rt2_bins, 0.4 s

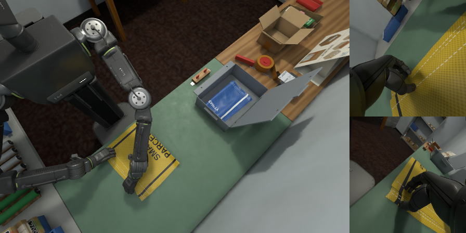R 348 -110 14, 0 7 -100, -5 100 7, 31, tips 13 18 104, 18 61 105, 4 61 105, -11 61 103, -23 63 92. L 559 -96 13, 16 1 -99, -5 100 0, 25, tips 12 -20 104, 18 -58 105, 4 -58 105, -11 -59 102, -23 -61 91. Base. Camera 691 87 951, -26 23 -94, 67 74 -1

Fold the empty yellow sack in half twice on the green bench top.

0 128 125 128 132 128 128 207 128 135 128 128 122 128 128 121 128 128 122 128 128 122 128 128 125 127 124 128 128 200 128 125 128 128 132 128 128 132 128 128 133 128 128 133 128 128 128 128
